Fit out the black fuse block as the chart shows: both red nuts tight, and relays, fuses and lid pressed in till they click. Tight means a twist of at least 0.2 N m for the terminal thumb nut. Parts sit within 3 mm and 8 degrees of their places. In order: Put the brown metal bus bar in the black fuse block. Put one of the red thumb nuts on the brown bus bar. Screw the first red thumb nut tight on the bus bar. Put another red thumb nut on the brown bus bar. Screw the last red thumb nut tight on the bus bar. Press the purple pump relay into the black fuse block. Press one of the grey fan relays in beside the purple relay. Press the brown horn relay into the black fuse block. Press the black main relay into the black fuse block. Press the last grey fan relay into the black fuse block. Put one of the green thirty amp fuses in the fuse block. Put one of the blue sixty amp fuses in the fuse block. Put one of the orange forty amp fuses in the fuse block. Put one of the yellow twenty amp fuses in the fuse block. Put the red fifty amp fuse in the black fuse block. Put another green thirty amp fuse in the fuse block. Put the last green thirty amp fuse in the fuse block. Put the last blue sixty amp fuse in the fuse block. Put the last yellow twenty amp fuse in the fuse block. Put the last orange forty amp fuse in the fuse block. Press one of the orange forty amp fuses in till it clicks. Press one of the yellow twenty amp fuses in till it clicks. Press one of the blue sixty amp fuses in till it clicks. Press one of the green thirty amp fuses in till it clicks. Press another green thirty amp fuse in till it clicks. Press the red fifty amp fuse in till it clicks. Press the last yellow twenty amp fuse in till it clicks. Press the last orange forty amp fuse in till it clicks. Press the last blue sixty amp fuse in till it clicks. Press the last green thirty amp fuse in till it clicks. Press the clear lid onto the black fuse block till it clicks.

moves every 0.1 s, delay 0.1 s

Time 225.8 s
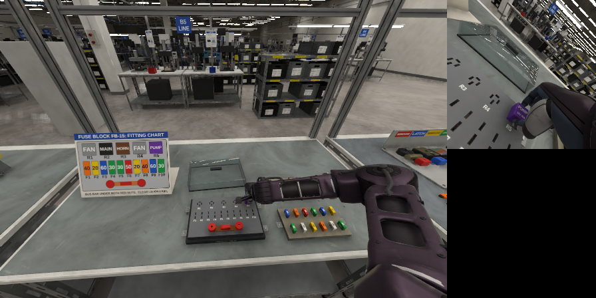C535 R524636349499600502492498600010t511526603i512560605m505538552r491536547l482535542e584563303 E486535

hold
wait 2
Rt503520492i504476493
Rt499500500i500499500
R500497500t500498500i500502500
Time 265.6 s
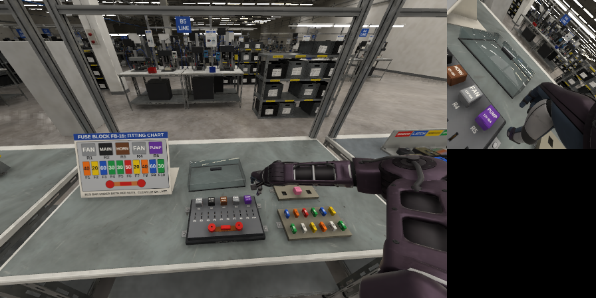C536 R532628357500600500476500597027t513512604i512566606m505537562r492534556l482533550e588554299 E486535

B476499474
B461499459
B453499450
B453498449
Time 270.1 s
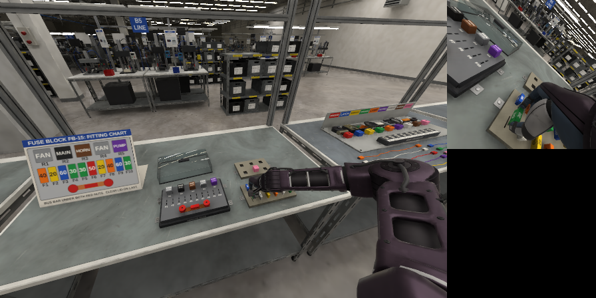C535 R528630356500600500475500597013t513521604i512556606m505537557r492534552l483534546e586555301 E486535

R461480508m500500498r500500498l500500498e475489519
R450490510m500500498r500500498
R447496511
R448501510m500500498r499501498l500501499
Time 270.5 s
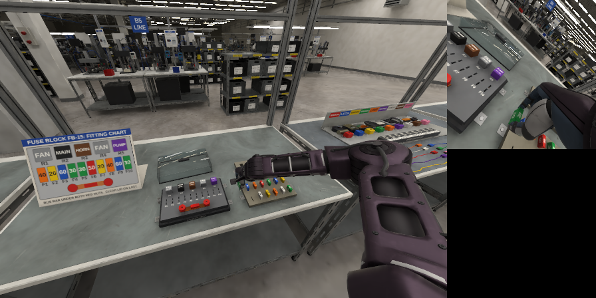C536 R510623360500600500475500597013t513521604i512556606m505537554r492534549l482534544e572552310 E486535

R449504509
R460511507e462508515
R476521503e475512509
R491520500m500501499r500501499l500501499
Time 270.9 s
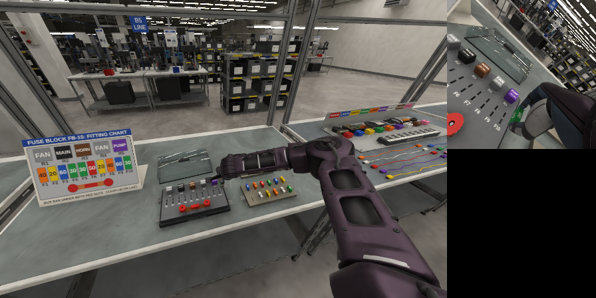C536 R493629363500600499475501597013t513521604i512556606m505537553r491534548l482534544e557556317 E486535

R499510499
R500502499
hold
hold
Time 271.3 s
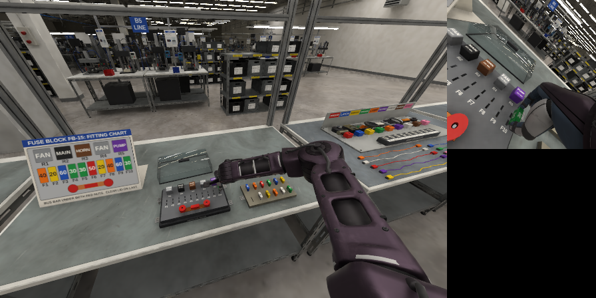C536 R493632363500600500475500597013t513521604i512556606m505538552r492535547l482535543e556558318 E486535

hold
R499500500
R499501501500499501500
hold
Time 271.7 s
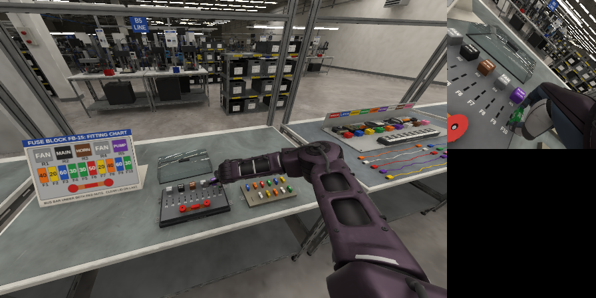C536 R493632364499600500474500597013t513521604i512556606m505538552r492535547l482535543e556558318 E486535

hold
R499502499
R499505499
R499506499
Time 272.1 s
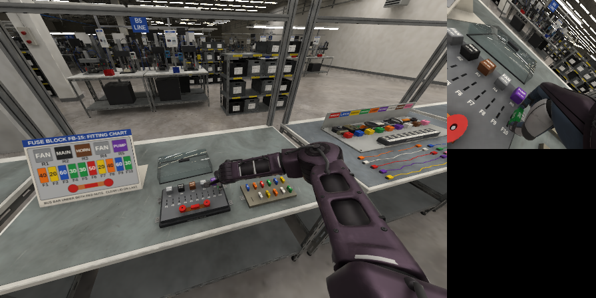C536 R493634364499600500474500597013t513521604i512556606m505538552r492535547l482535543e556559318 E486535

R500506499
hold
hold
R500502499500500500500
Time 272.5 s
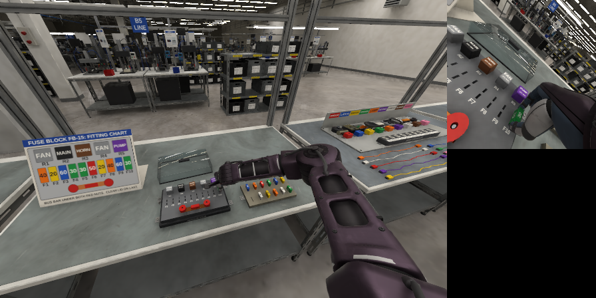C535 R493635364499600500474500597013t513521604i512556606m505538552r492535547l482535543e555560318 E486535

hold
Rt501522493i504476491r500501500
Rt500508498i501491498
R499501499t500499500i500501500r500499500
Rt500497500i500503500r500499500
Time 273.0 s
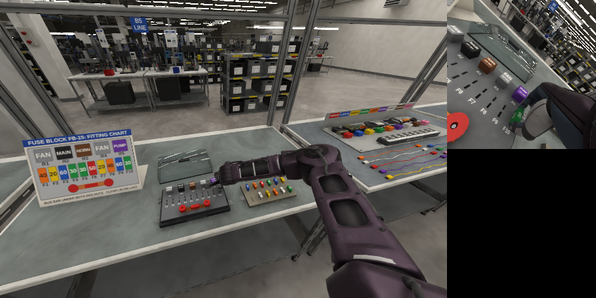C535 R493635364498600500474500597015t513520604i512557606m505538552r492536547l482535543e556560318 E486535

Rt500495500i500505500
Rt500491500i500510499m500499504r500500503l500498502
Rt500493500m500498506r500499503l500499502
Rt500497500i500505500m500499507r500499506l501498505
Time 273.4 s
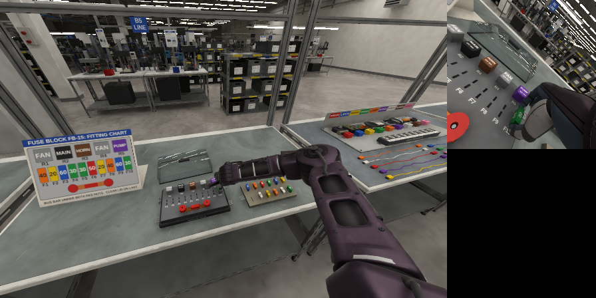C536 R493635364499600500474500597025t513513604i512564605m505537554r492535549l482534544e555560317 E486535

Rm500500506l500499502
Ri500499500l501498503
Rm500500503r500500502l500499502
Rr500500502
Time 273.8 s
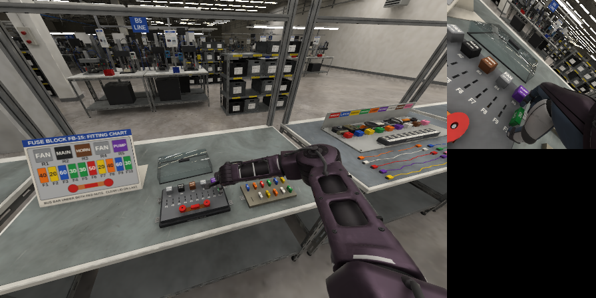C536 R493635364499600500474500597027t512512604i512566605m505537561r492534554l482532548e555560318 E486535

R501496499
R507486500l500500501
R516477501
R532480504
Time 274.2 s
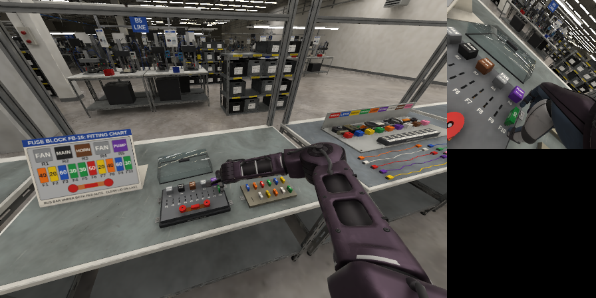C536 R496630364498600500474500597027t512512604i512566605m505536562r492534555l482532549e560557316 E486535

R545490507500501499500l500501501e532488487
R552497508
R552500508
R545511507500500499500
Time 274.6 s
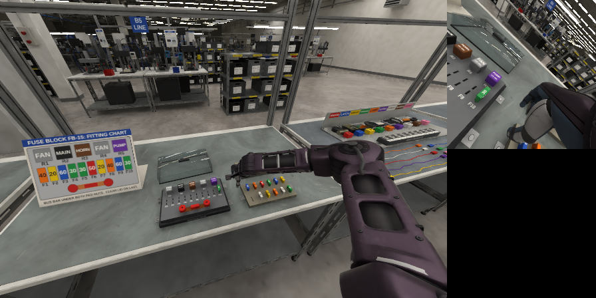C536 R517627368499600500475500597027t512512604i512566605m505536562r492534555l482533550e574554310 E486535

R535523506
R519529503
R506527500e496511502
R499515499e495506503
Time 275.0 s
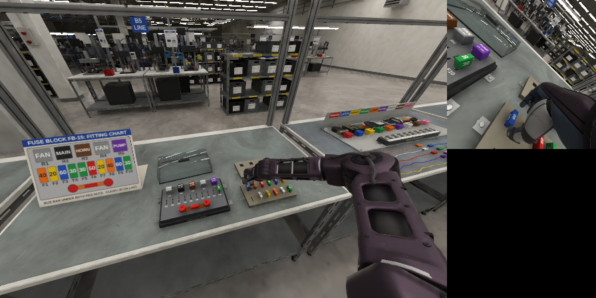C536 R527639370500600500475500597027t512512604i512566605m505536562r492534555l482533550e576560308 E486535

hold
R499500498
hold
Rt500505500i500495500
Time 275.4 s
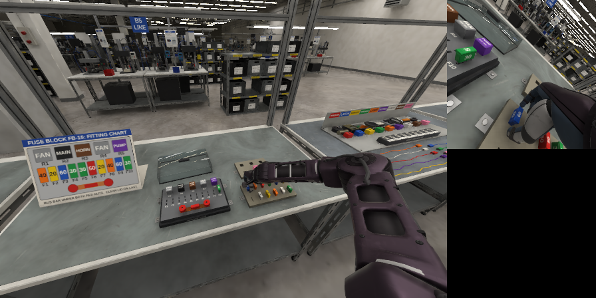C536 R527640370500600500475500597027t512512604i512566605m505536562r492534555l482533550e576560309 E486535

hold
Rt500505500i500495500
Rt500504500i500495500
Rt500504500i500495500
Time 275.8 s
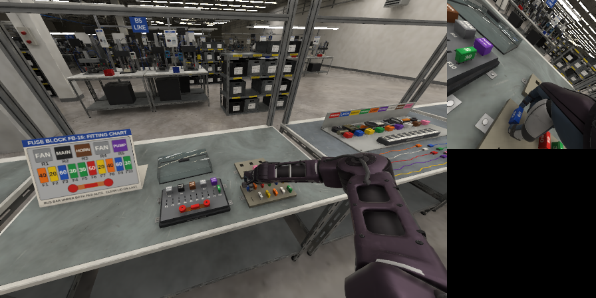C536 R527640370500600500475500597019t513517604i512561605m505536562r492534555l482533550e576560309 E486535

Ri500495500
Rt500504500i501495500
Rt500504499i501495499
Rt501515496i502484495m500500498r500500498l501500498
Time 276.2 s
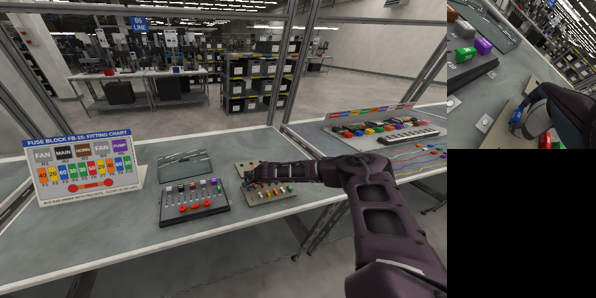C536 R527640370500600500475500597015t513519604i513558606m506536562r492534555l482533550e576560309 E486535

Rt502525491i504475490m500500497
R499497499t503528489i505473488r500500497
R499488499t503528489i505472488m500500497l501500498
R498477499m500500497r500500498
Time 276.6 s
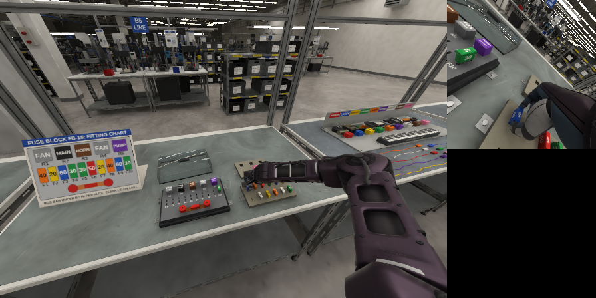C536 R527638370500600500474500597013t513521604i512557605m506536559r492534553l483533548e576559308 E486535

R491466497r500500498l500500498
R480462495m500500497r500500498l500500498
R465472492e486486508
R452487489m500500497r500500498l500500498e473492515
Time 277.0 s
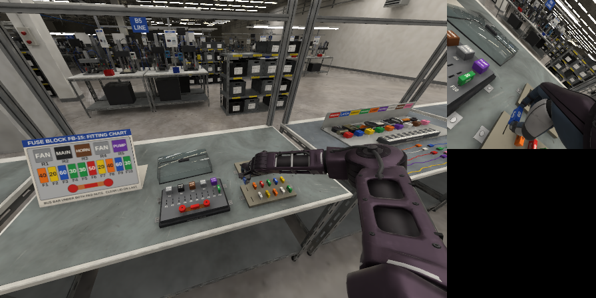C535 R519625368500600500475500597013t513521604i514557605m506537556r492533551l482533546e574553309 E486535

R445496489e467499517
R445500489e464502516
R447502488m500501499r500501498l500501499e461504515
R451506488e463507512
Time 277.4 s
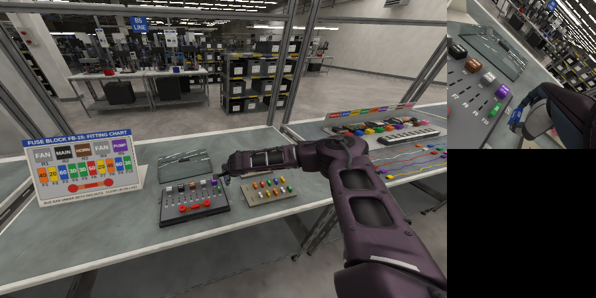C536 R496624364500600500475500597013t513521604i514557605m506537554r492534549l482533544e559553316 E486535

R466516492
R484523496
R495517498
Rt504527489r499501499l500501499
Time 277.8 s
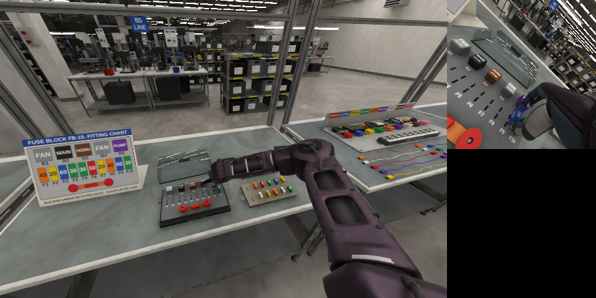C536 R486632362500600500475500597013t513521604i514557605m506537553r492534548l482534544e551558319 E486535

hold
hold
hold
R501501500501501500500
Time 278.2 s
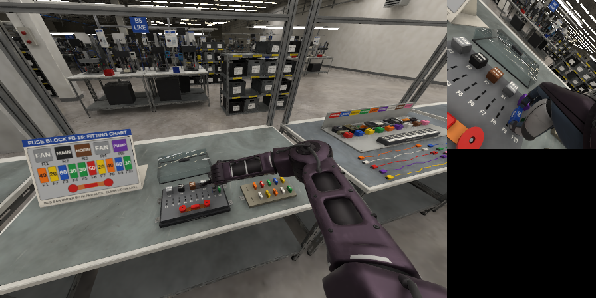C536 R486632362500600500475500597013t514521604i514557605m506537553r491535547l482535543e551558319 E486535

R502502501
hold
R500501499
R499503499
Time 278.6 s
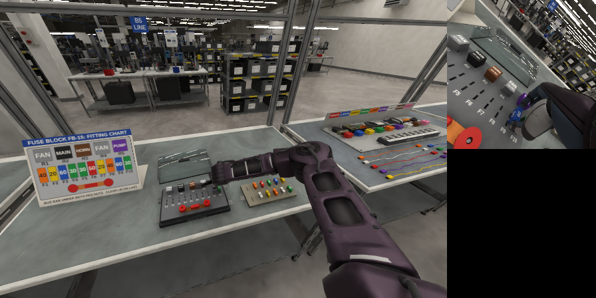C536 R487633362500600501476499597013t514521604i514557605m506537553r491535547l482535543e551559319 E486535

R499505499
R499506499
R500506498
R500505498
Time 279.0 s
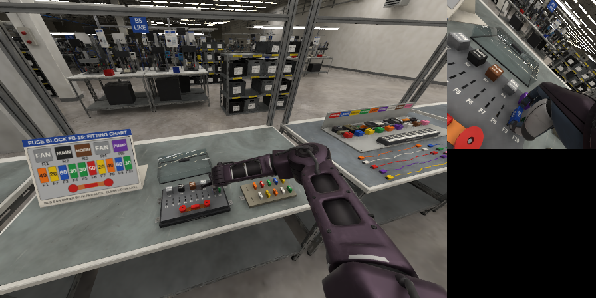C535 R487634363500600501476499597013t514522604i514557605m506537553r491535547l482535543e550560319 E486535

hold
hold
R499505499e499500500
R499506499e496501501
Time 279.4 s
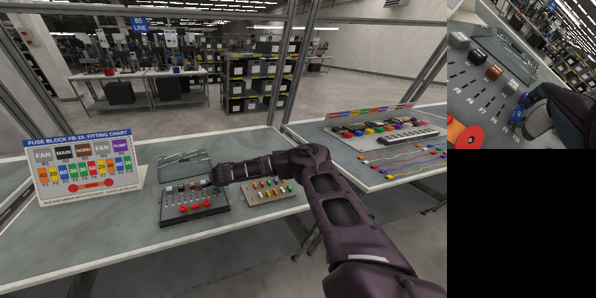C535 R487635363500600501475499597013t514522604i514557605m506537553r491535547l482535543e550560319 E486535

hold
hold
hold
Rt503521493i503478492r500501500
R500503499t501507498i501492498
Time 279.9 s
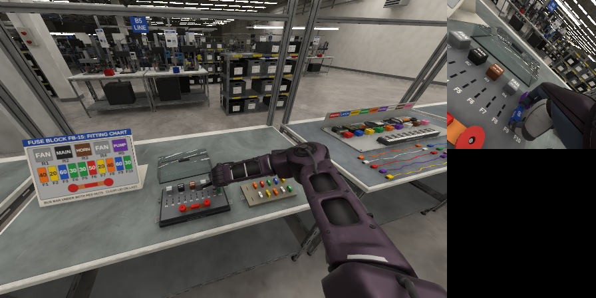C535 R487634363500600501475499597013t514522604i514557605m506537553r491535547l482535543e550560319 E486535

R500501499t500499500i500501500r500499500
R501498499t499497500i499503500r500499500
R505488499t499495500i499505500
R511479501t499491500i499509500m500499504r500500503l500499503
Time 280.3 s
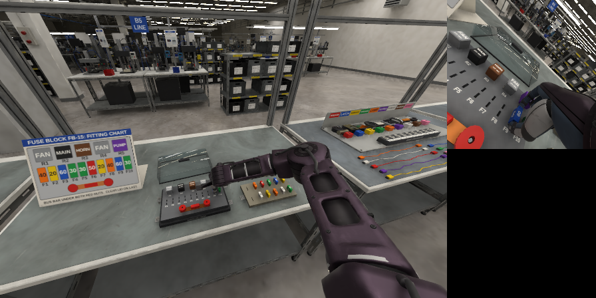C536 R487634362500600500475499597017t514519604i514560605m506537553r491535547l482535543e552558319 E486535

R525480504t499493501m500500505r500499503
R539487507t499496501i499503500m500500505r500499506l501498505e533488490
R547494508m500500505l500500503e534490488
R549497509t500501500m500500504
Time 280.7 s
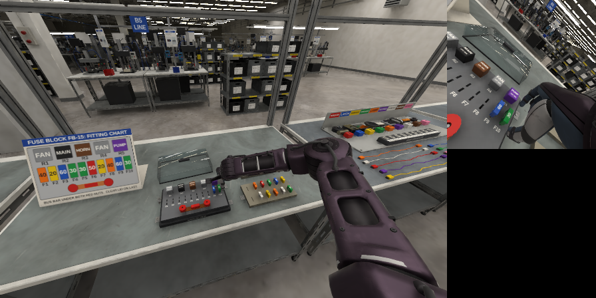C536 R500627365500600501475499597028t513512605i513567605m506537558r492534552l482533547e564554315 E486535

R547499508m500500503r500500502l500500501
R548499509r500500502l500500501
R548501508m500500501
R546503508l500500501
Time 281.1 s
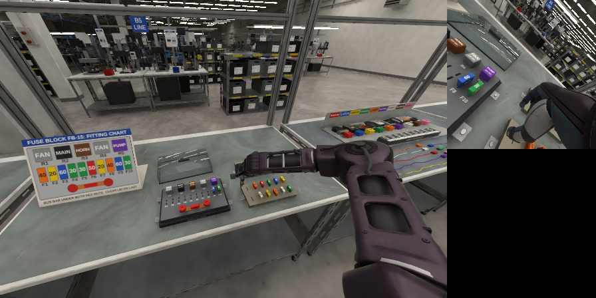C536 R521627369500600501475499597026t513513604i513566605m506537562r492533555l482534548e577553308 E486535

R536513506
R525524505l501499501
R513528502499500499500
R504525500
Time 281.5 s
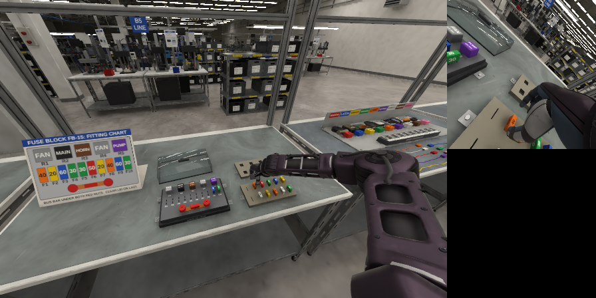C535 R535634372500600500475500597026t513513604i513566605m506537562r492534555l482533550e580558306 E486535

R499514499
hold
hold
hold
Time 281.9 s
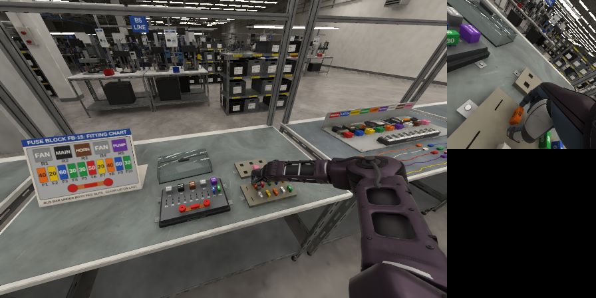C536 R536639372500600500475500597026t513513604i513566605m506537562r492533555l482533550e580560306 E486535

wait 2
Rt500505500i500495500
hold
Ri500495500
Rt500504500i500495500
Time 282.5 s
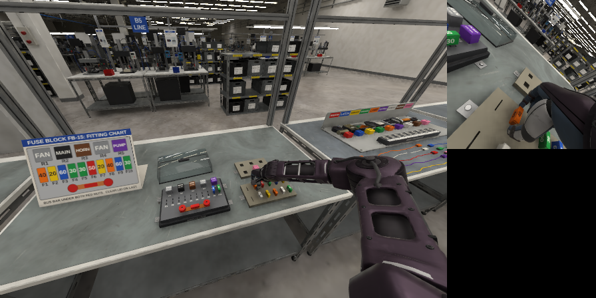C536 R536639372500600500475500597020t513516604i513562605m506537562r492533555l482533550e580560306 E486535

Rt500504500i500495500
Rt500504500i500495500
Rt500504500i500501500
Rt500505499i501493499
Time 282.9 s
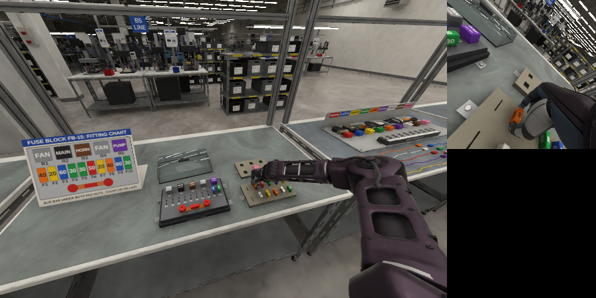C536 R536639372500600500475500597016t513519605i513559606m506537562r492533555l482533550e580560306 E486535

Rt501516496i503482495m500500498r500501498l500500499
Rt502525491i504472489m500500497r500500497l500500498
R499494499t502528489i504471487l501500498
R499485499t503529489i503470487m500500497r500500498l501500498
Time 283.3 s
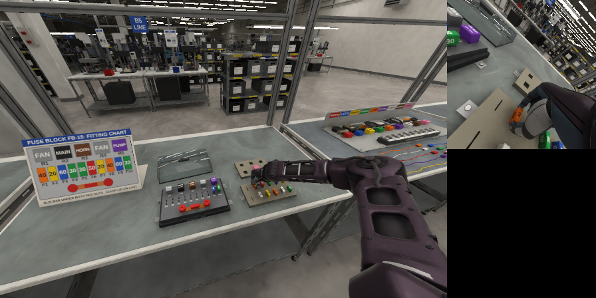C536 R536639372500600500475500597013t513521604i515557606m506537560r492534553l482533548e580560306 E486535

R496473498m500500497r500500498l501501498
R491464496i503471487r500500498l500500498
R480467494t504529488m500500497r500500498l500500498
R464478491
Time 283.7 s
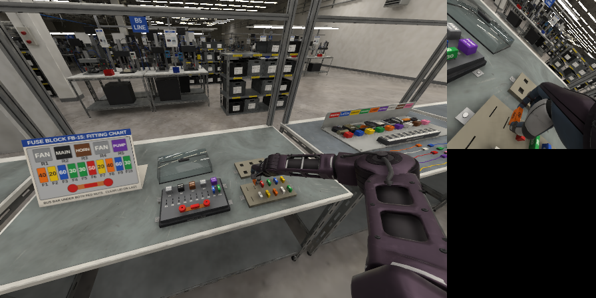C536 R533627371500600500476500597013t512521605i513557605m506537557r492534551l482533546e581554305 E486535

R454490490t505529488i505472488m500500498r500500498l500500498
R451497489m500500498r500501498e476498515
R449499488e472498516
R450499488e469502516
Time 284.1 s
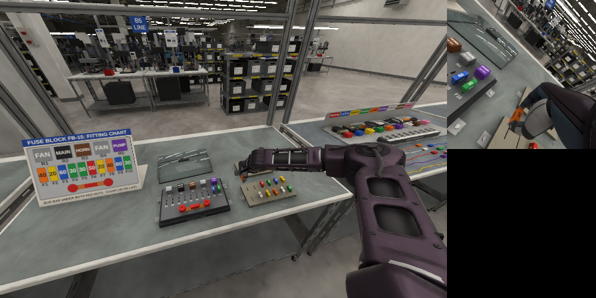C536 R514623367500600500475500597013t515521604i512557605m506537554r492534549l482533544e571553311 E486535

R450500488t501529489m500501499r500501499l500501499e467503515
R451500489e466501513
R452501489501499501500e463502512
R453505489
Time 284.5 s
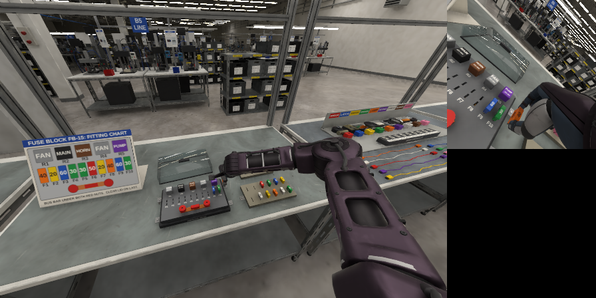C536 R493624363500600500475500597013t515521604i512557605m506538553r492535548l482534543e556554318 E486535

R463512491r499501499l500501500
R480520494
R493519497
R499509498
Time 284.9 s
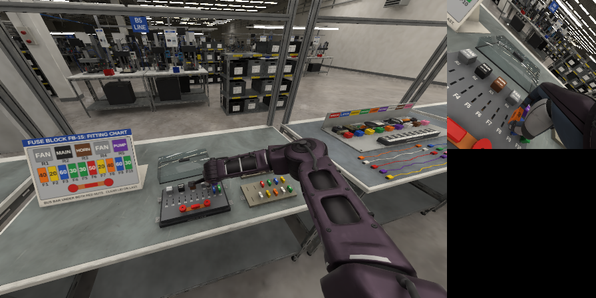C536 R480630360500600500475500597013t515521605i512557605m506538553r491536547l482535543e547560319 E486535

R499502499500500500500
Rt500529488
hold
R500500499500499500500
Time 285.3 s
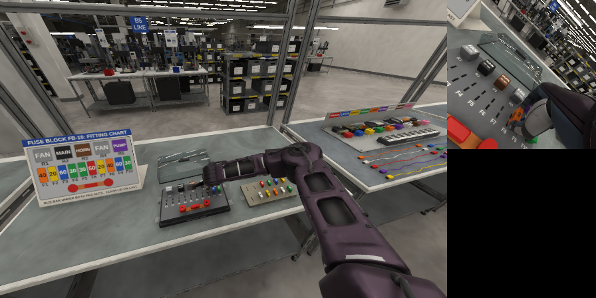C536 R480632360500600500475500597013t513521604i512557605m506538553r491536547l481535543e546560320 E486535

R500501500499496500500
R500503501499495501500
R500505500
R500506499500499500500
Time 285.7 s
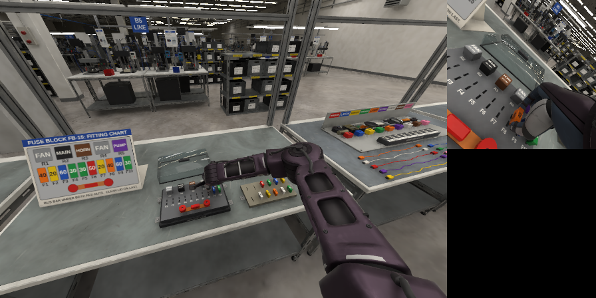C536 R480633360499600499470501595013t512521604i512557605m506538553r491536547l481535543e547561319 E486535

R499506499
R499507499
hold
hold
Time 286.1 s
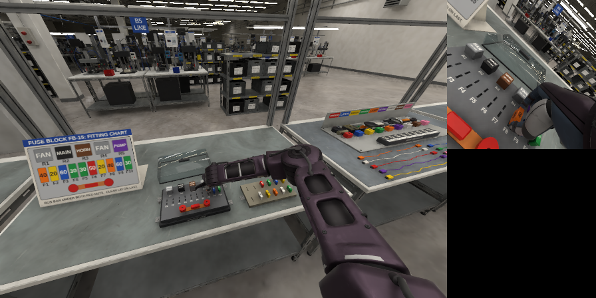C535 R480634361499600499470500595013t513522604i512557605m506538553r491536547l481535543e547562320 E486535

hold
R500505499
R500506499
R500507499
hold
